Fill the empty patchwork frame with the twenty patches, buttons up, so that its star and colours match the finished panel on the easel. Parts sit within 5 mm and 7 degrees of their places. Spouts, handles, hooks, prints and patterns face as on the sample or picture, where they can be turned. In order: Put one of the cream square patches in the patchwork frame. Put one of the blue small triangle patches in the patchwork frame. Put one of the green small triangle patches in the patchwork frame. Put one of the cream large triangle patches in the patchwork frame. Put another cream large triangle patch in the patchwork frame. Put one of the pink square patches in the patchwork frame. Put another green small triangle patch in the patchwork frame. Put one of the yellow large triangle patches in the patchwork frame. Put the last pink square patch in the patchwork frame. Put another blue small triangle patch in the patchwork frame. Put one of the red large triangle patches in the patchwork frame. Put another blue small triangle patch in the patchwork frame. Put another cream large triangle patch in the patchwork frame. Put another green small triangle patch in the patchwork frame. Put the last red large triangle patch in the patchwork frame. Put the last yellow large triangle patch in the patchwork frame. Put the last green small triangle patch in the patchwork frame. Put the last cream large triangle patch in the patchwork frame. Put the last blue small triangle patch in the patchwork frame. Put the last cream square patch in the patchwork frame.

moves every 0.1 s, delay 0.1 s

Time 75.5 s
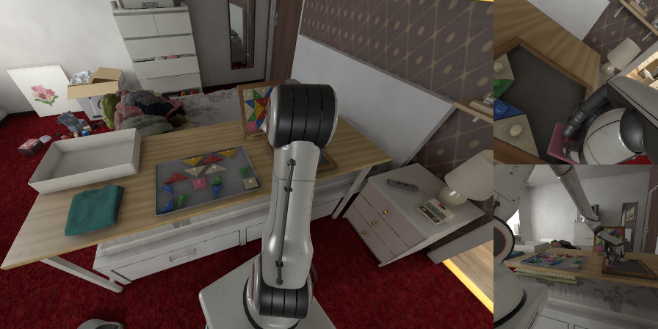C546 R561663412503600500598497520005t521553677i534579679m509579678r486559586l470557577e521540316

R499509499
R499508499
R499506499
R499505498
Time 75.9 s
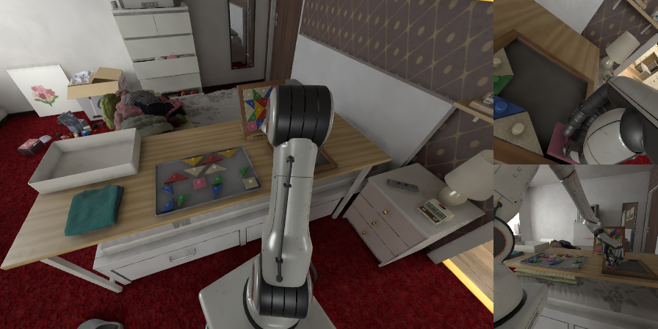C546 R561667412502600500598498517005t521553677i534579679m509579678r486559586l470557577e521542319

R498503498
R497502498t501504499i499498499m500499500
R498502498t500501500i500499500
R499502498t500499500i500501500m500501500
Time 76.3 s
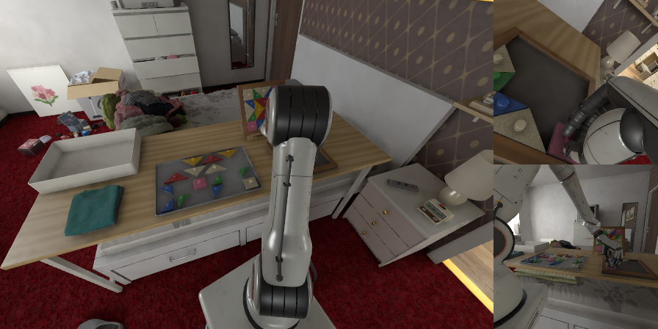C546 R560669412502600500598498517005t521553677i534579678m509579678r486559586l470557577e520542319

Rt500498500i500501500m500501500
R500502499t500498500i500502500m500502500
R500501499t500497500i500503500m500503500
R500500499t500494500i500507500m500506500r500500501l500500501
R500499499m500506500r500500503l500499502
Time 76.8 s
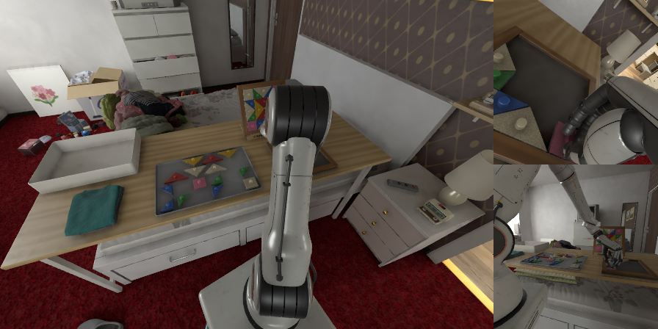C546 R560669412502600500598498517009t521551677i534582679m509581678r486559586l470557577e520542319

R500497499t500494500i499503500m500503500r500501504
Ri499499500r500500503l500500502
Rt500501500r500500503l500500502
Rr500500503l500500502
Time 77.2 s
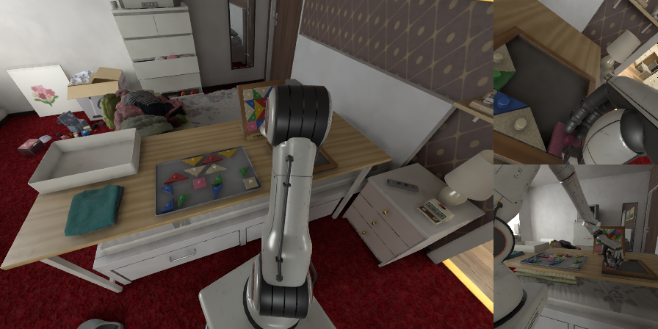C546 R560668412502600500598498517020t521545677i533586679m509586678r486559589l469557580e520542319

Rt500503500r500500503l500500502
Rr500499502l501500502
Rl501500502
Rt500498500i500503500m500502500r500499501
R500496499t500497500l500499502
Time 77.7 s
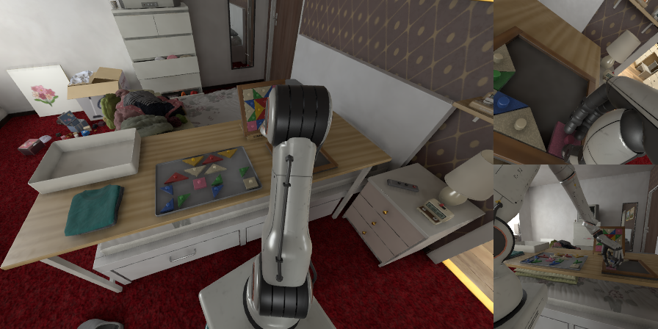C546 R560668412502600500598498517017t521548677i533585679m509586678r486558593l470557583e520542319

R499492499m500502500
R497486498
R494481498500499500500l501500500
R486480496500497500500
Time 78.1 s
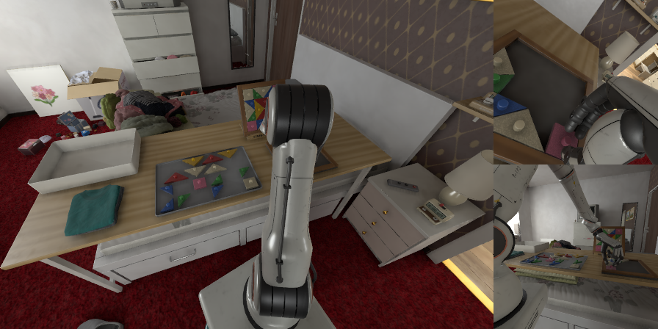C546 R558663411502600500598498518022t521545677i533588679m509588678r486557594l469556585e520540316

R476484494500495500500
R463489492501493500500
R454494491501492500500
R449498489500491500500
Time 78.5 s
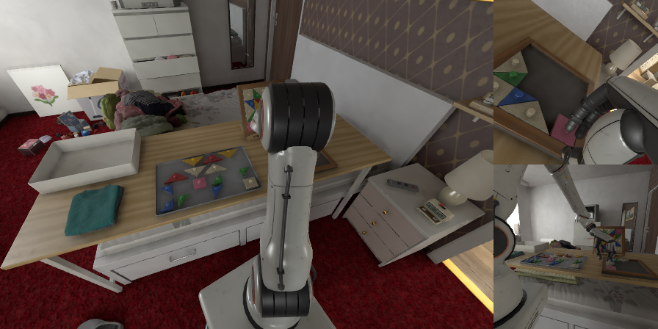C546 R543658409503600501596497527022t521545677i533588679m509588678r486557594l470556584e515536309

R447499489500490500500
R446500489500489501500
R446500489499489501500
R446500489499489501500
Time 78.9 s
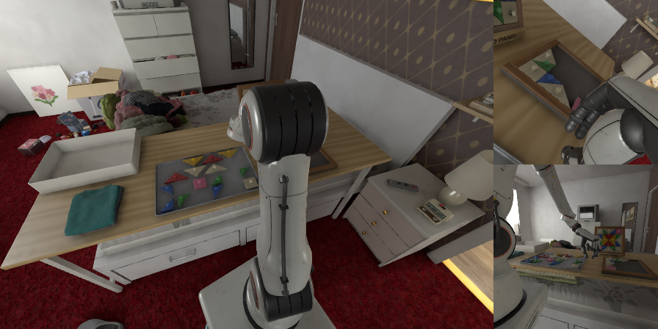C546 R520658405503600502591496542022t521545677i533588679m509588678r486557594l470556584e510535303

R446500488500490501500
R447500488500490501500
R446500489500489501500
R445502489500489501500
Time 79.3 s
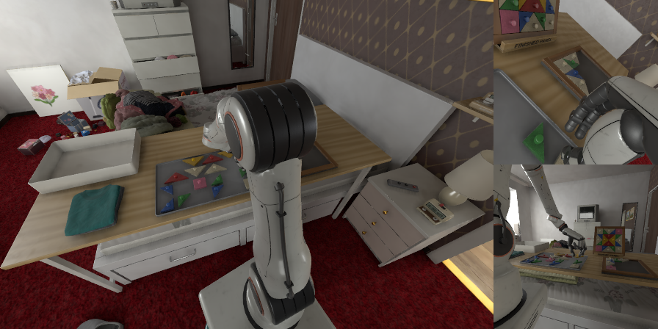C546 R496658400504600503583495556022t521545677i533588679m509588678r486557594l470556584e505534300

R446505489499489501500
R449508490499490501500
R454509491500490501500
R463509493500491501500
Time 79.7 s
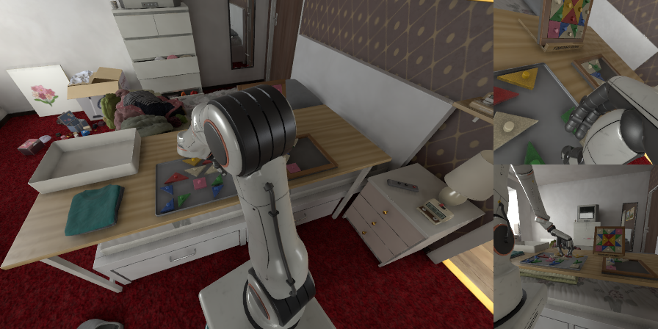C546 R474661396504600504573494568022t521545677i533588679m509588678r486557594l470556584e498536301

R473508494499493502500
R484505497500495502500
R493503499500497501500
hold
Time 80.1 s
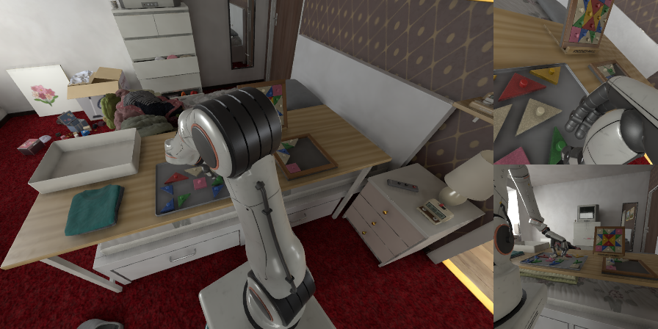C546 R466664395504600504568495573022t521545677i533588679m509588678r486557594l470556584e495537301

hold
hold
hold
R500499499
R500502499
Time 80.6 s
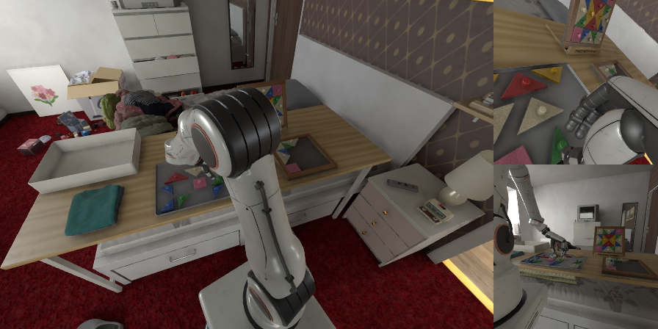C546 R466664395503600503568495573022t521545677i533588679m509588678r486557594l470556584e495537301

R500507499
R500511500t501503499i500497499m500498499
R500513500t501506499i500495499m500497499r500500497l500500497
R501512500t500502500i500498500m500499500r499500500l500499500
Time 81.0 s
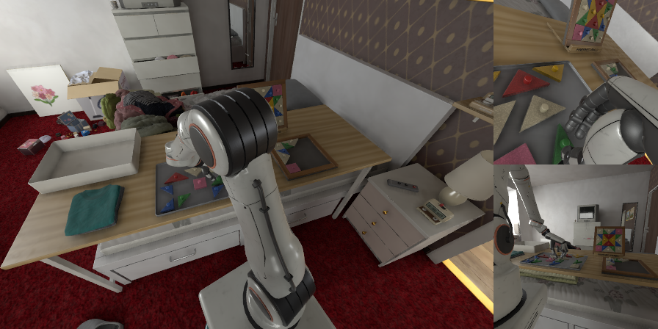C546 R465667395503600503568496573019t521546676i533586678m509587678r486557594l470556584e493538304

R501508499t500503499i500498499m500498499r500500498l500500499
R501503499t500498500i500501500m500500501r500500502l500500502
Ri500501500
Rt500498501m500501501
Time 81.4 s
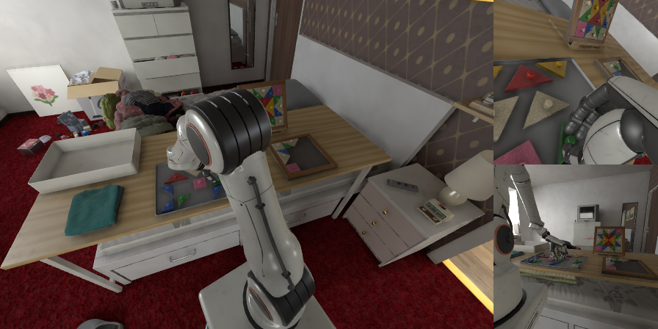C546 R465671395503600503568496573015t522549676i533584677m509585678r486557593l470555584e493539305

Rt500500501i500499501m500497500
Rt500503501i500496501m500494500
Rt500504501i500495500
Rt500505500i500493499m500494499
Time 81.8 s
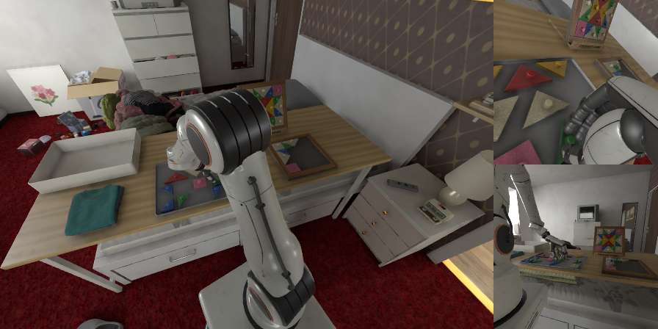C546 R465671395503600503568496573011t522550677i533582679m509581679r486557594l470556585e493539305

Rt500506499i500493499m500499499
Rt500501500
Rt500504498i500499499m500498499r500500499
Rt500507498i499499499m500496499r500500496l501501497
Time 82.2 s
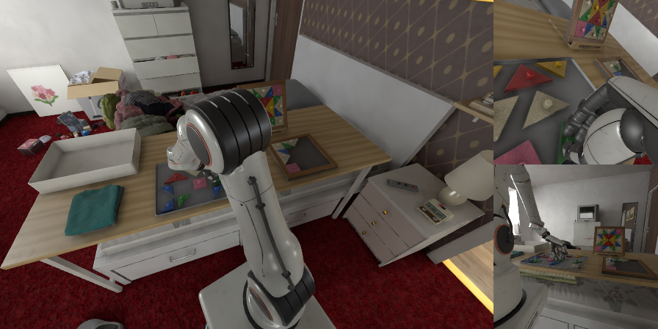C546 R465671395503600503568496573006t522551677i534578678m509580678r486557594l470556585e493539305

Rt500506498m500497499l501501496
Rr500500496
Rr500500496l500500497
Rr500500496l500500497
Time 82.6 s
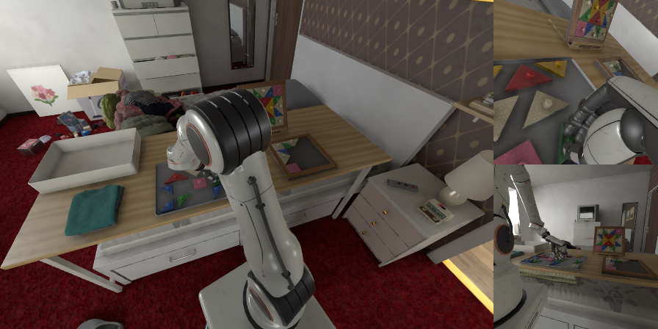C546 R465671395503600503568496573006t521552676i534579678m509579678r486557589l470556580e493539305

hold
Ri500497499r499501497l500501497
hold
R501500500
R502500500t501505499m500497499r500502499
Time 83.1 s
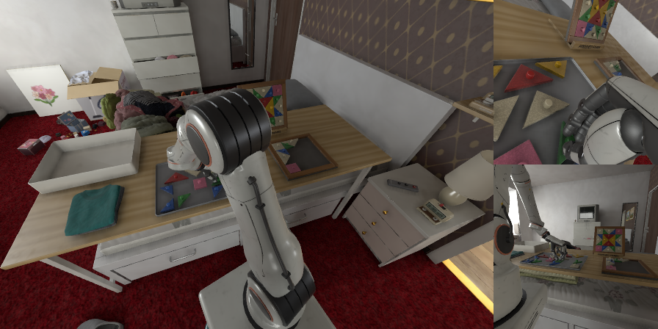C546 R465671395503600503568496573005t521552676i534579678m509579678r486558584l469558576e493539305

Rt501506499
Rr500501498l501500499
Ri499497499r500501498l501501498
Rm499496498
R501498500
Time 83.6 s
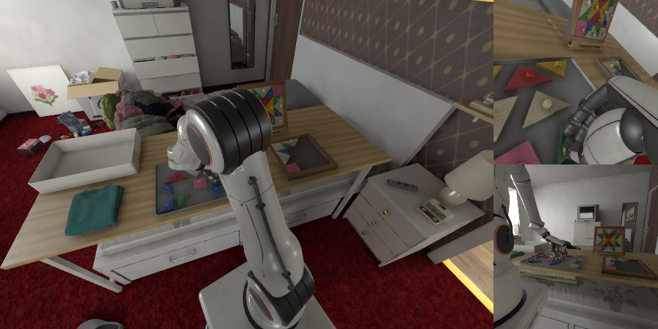C546 R466671395503600503568496573005t522553677i534579678m509579678r486560582l470558575e493539305

R501494500t501505498i499498499
R502485500m500497499r500500501l500499501
R503475500
R509472502t500504499m500498500r500499502l500499502
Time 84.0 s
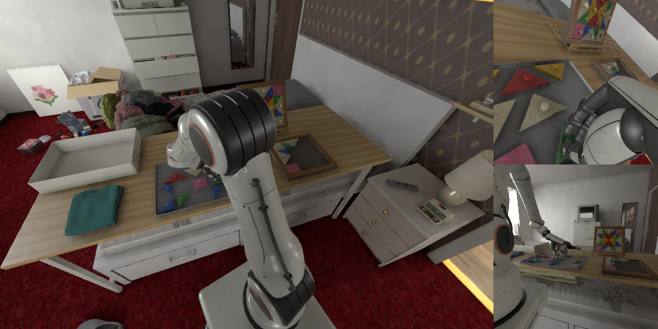C546 R466665395503600503568496573005t522553676i534579678m509579678r486560583l469558575e495537302

R518474505
R528481509m500498499l501500501
R537489512r500500501l501500501
R544495514
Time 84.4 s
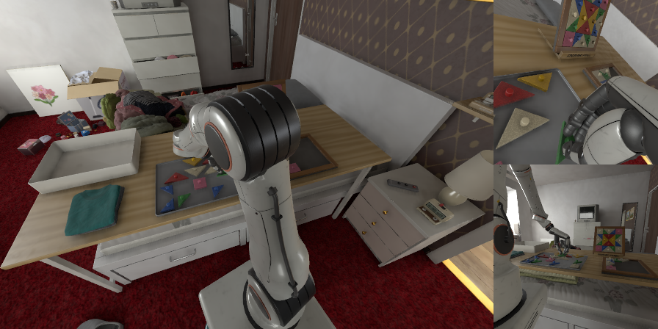C546 R477657399503600503568496574005t522552677i533579678m509579678r486559584l469557577e502534298

R547498516
R549499516
R549499516
R549499516
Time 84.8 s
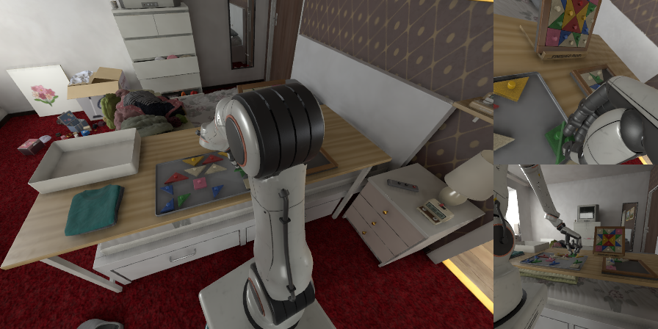C546 R498656405502600502568497574005t522552677i533579678m509579678r486559585l470557577e508533297

R549500516
R548499516
R548499516
R549499516
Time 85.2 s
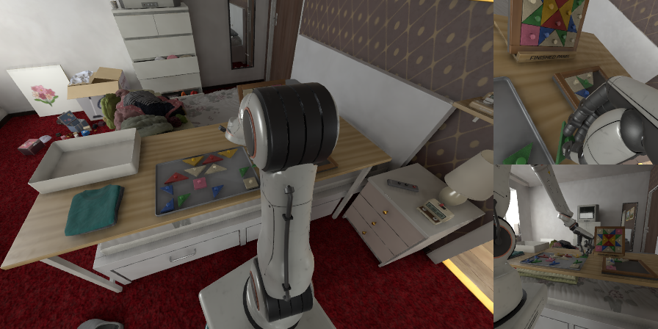C546 R519656412502600502567497574005t522552677i533579678m509579678r486559585l470557577e513533299

R549500516
R549501516
R548503516
R547504516
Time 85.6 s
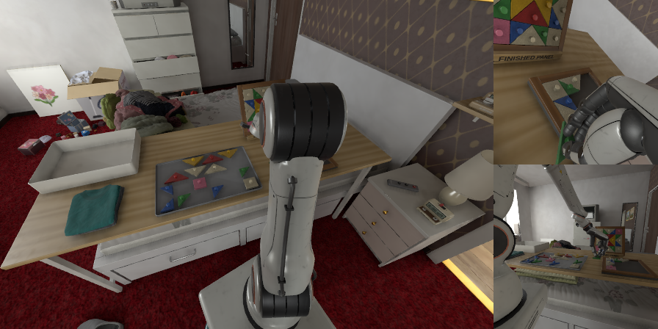C546 R541657419502600502568497574005t522552677i533579678m509579678r486559585l470557577e518535305

R544507514
R538508512
R529507510
R519505507
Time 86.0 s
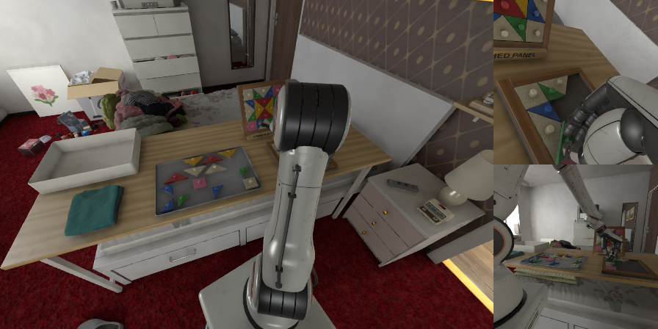C546 R557661424502600502568497574005t522552677i533579678m509579678r486559585l470557577e523538311

R509503503
R503501501
hold
hold
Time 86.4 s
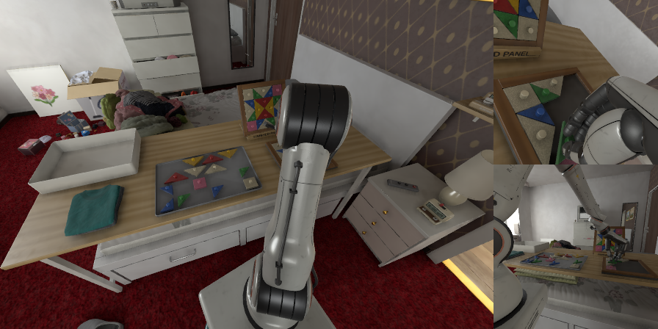C546 R560662425503600503568496573005t522552677i533579678m509579678r486559585l470557577e524539313

hold
hold
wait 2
R499498499
hold
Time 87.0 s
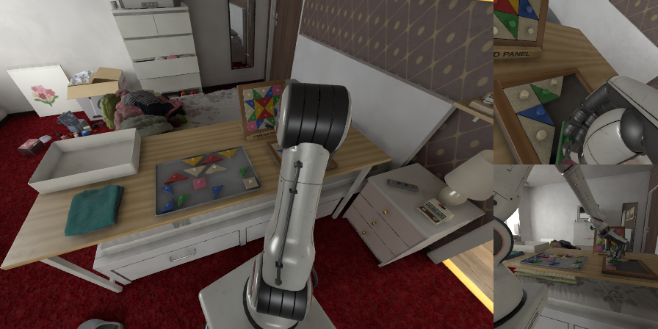C546 R560662425503600503568496573005t522552677i533579678m509579678r486559585l470557577e524539313

R499499499
hold
hold
R500501499501499500500
R500504499501497500500
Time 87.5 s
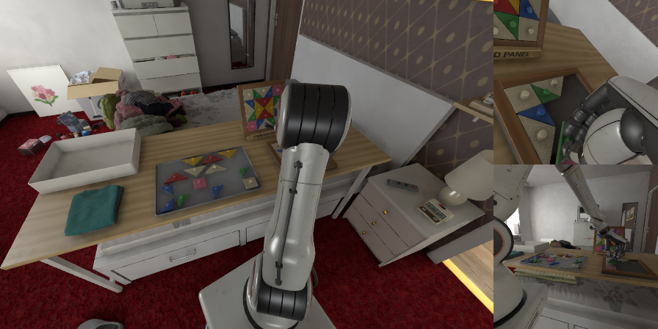C546 R560662425503600504567495574005t522552677i533579678m509579678r486559585l470557577e524539313

R500507498500497500500
R500509498500497501500
R500509499
R500508499
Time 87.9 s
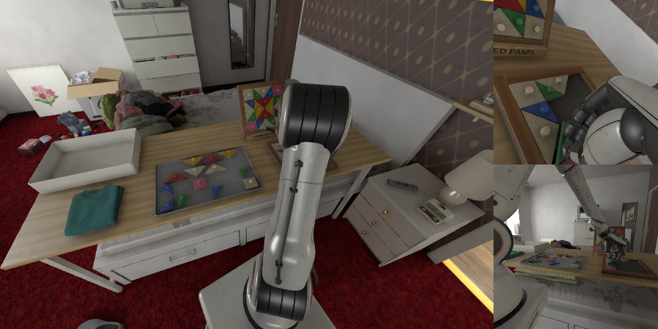C546 R559666425502600504564496577005t522552677i533579678m509579678r486559585l470557577e525539314

R499506498
R498504498
R497503498
R496502497t500503499i500499500r500500501
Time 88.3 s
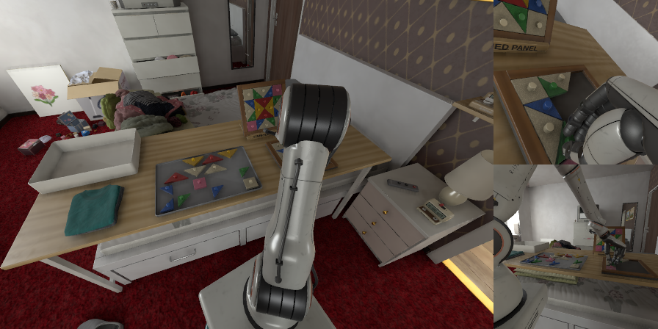C546 R559668425502600504564496577005t522552677i533579678m509579678r486559585l470557577e525540315

R497502497t500501500m500499500r500500501
R499502498t500499500i500501500m500501500r500500499
R500502499t500498500r500500499
Rt500497500i500502500m500502500
Rt500496500i500503500m500503500
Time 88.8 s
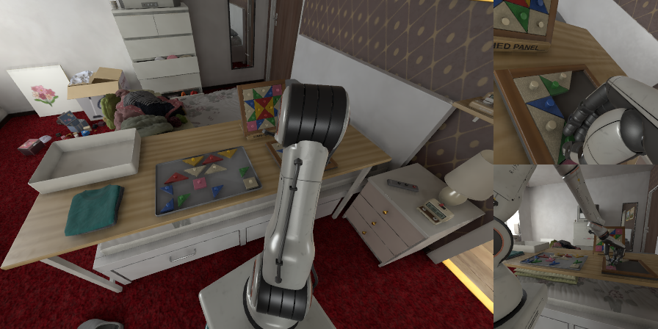C546 R558669424502600504564496577007t522551676i534580678m509580678r486559585l470557577e525540315

R500500499t500495500i500504500m500505500
R499499499t500494501
R499498499m500502500
R500498499t500496501
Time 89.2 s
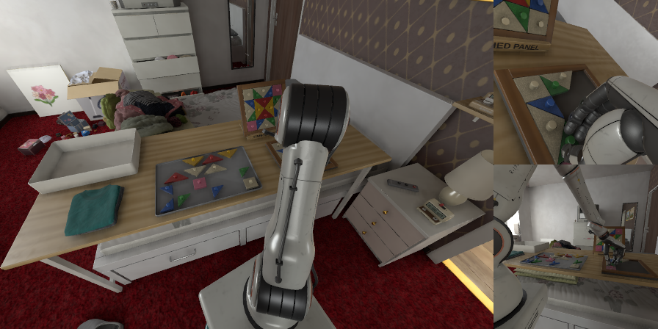C546 R558669424502600504564496577016t522547677i534584678m509584678r486559585l470557577e525540315

hold
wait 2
R500496499t500497500i500503500m500503500r500499503l500499502
R499492499r499500504l501498504
R497485500t500500499i500503500m500503500r499501505l501498504
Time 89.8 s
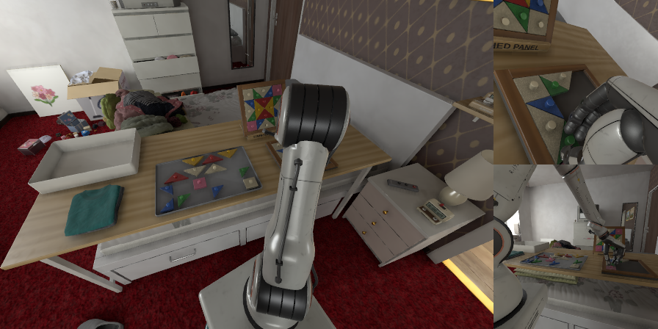C546 R558668424502600504564496577021t522544677i534586678m509586678r486558586l469557578e525539314

R494480500r500500503l501499503
R487479502500499500500t500502500r500500503l500500503
R478482504500498500500
R468489506500497500500r500499502l500500502
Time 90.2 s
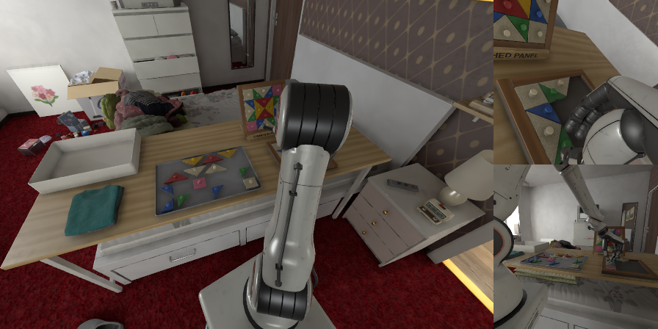C546 R554660425502600504564495577022t522544677i534588678m509588678r486559591l470555583e522537310

R460495508500497500500
R455498509500497500500r500499501
R452499510500496500500r500499501
R452499510500496500500
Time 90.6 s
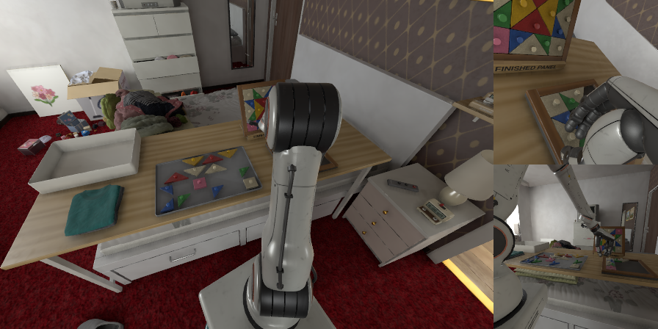C546 R536658429502600504560495580022t522545677i534588678m509588678r486558593l470555584e517538311

R453500510499496500500
R452500510500496501500
R452499510500496501500
R453499509500496501500
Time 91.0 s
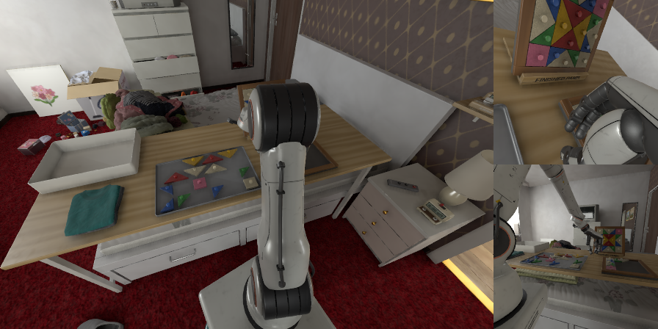C546 R515658434503600504555495583022t522545677i534588678m509588678r486557593l470555584e511540315

R452500509500496501500
R453502509500496500500
R453504510500496500500
R456506509500496501500
